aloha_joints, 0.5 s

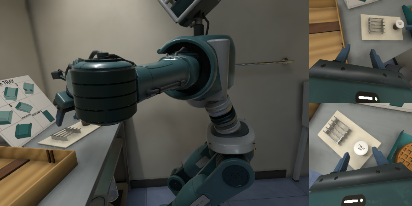R joints 64 21 -60 88 58 -71 8, 576 -1 885, 40 44 -80, 75 -66 1, 69. L joints 94 82 -91 133 69 -61 41, 442 280 944, 60 -17 -79, -27 -96 0, 60. Torso joints 319. Base. Camera -39 760 1147, 31 -91 -26, -95 -31 -6
[1.643, 1.437, -1.595, 2.316, 1.196, -1.062, 0.712, 0.54, 1.111, 0.369, -1.049, 1.542, 1.020, -1.241, 0.140, 0.62, 0.319, 0.000, 0.000, 0.000]

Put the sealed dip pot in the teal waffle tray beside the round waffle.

[1.643, 1.437, -1.595, 2.315, 1.196, -1.061, 0.712, 0.54, 1.092, 0.340, -1.065, 1.491, 0.997, -1.205, 0.123, 0.73, 0.319, 0.000, 0.000, 0.000]
